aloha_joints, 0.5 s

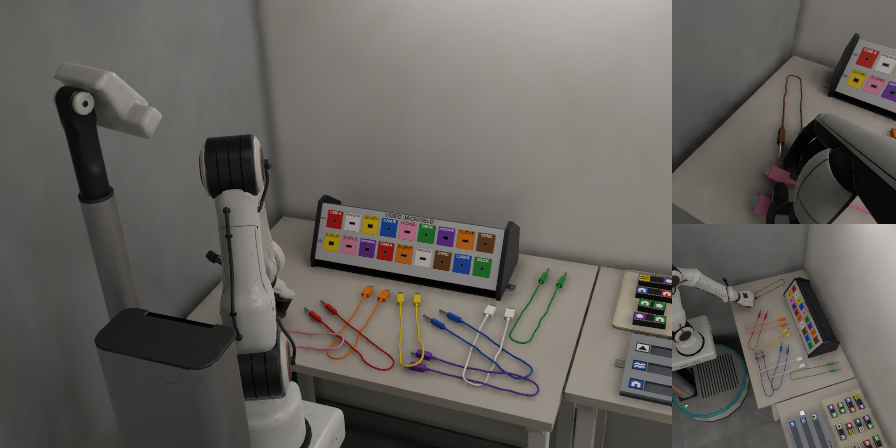R joints -25 9 142 123 7 -94, 445 256 3, -17 35 -92, 98 4 -17, 14, tips 24 41 154, 24 92 157, 9 61 106, -14 57 94, -31 55 85. Torso joints 442. Base. Camera -922 -628 1178, 79 36 -50, 38 -92 -7
[-0.440, 0.153, 2.472, 2.150, 0.114, -1.635, 0.10, 0.024, 0.041, 0.154, 0.024, 0.092, 0.157, 0.009, 0.061, 0.106, -0.014, 0.057, 0.094, -0.031, 0.055, 0.085, 0.442, 0.000, 0.000, 0.000]

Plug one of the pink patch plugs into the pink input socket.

[-0.447, 0.165, 2.484, 2.554, 0.147, -2.060, 0.05, 0.025, 0.042, 0.155, 0.025, 0.083, 0.156, 0.009, 0.061, 0.106, -0.015, 0.057, 0.094, -0.030, 0.055, 0.085, 0.442, 0.000, 0.000, 0.000]
